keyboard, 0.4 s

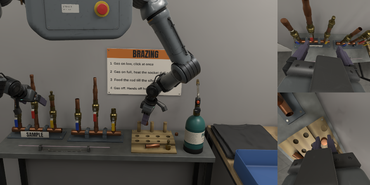R 52 626 1370, -20 96 20, 34 -12 93, 25. L -496 466 1212, 14 62 77, 98 0 -18, 94. Base. Camera 1472, 1 32 95, 100 -3 0

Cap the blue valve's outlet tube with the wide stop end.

R> a18 r61 s56 e5 j1 x24
